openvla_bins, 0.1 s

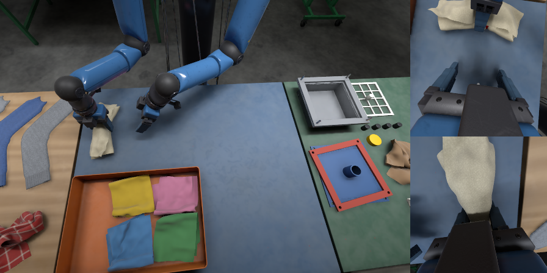R -407 -33 738, -5 48 88, -99 7 -9, 45. L -249 -70 719, -60 39 70, -6 -89 45, 91. Base. Camera 704, 6 -39 -92

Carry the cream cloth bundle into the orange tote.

128 128 128 128 128 128 112 128 128 128 128 128 128 248 128 128 128
